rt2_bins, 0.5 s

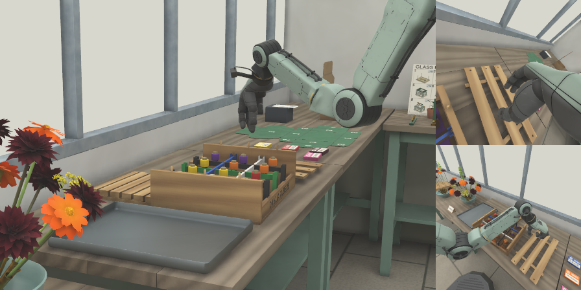R 371 -547 156, 1 1 -100, 1 -100 -1, 54, tips 19 19 149, 31 92 150, 8 93 150, -13 48 80. Base. Camera 776 1284 467, -16 -97 -20, -99 16 1

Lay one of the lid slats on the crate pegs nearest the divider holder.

0 89 83 128 127 128 55 135 128 128 128 128 128 128 128 128 128 128 128 128 128 128 128
